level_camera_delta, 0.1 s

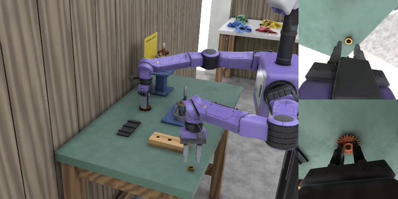R -5 782 1635, 0 100 0, 37 0 93, 27. L 179 755 1106, 0 99 -13, 100 0 -2, 37. Base. Camera 807, 1 42 91, 100 -2 0

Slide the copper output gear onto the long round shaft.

R500496500500500500495 B500500500
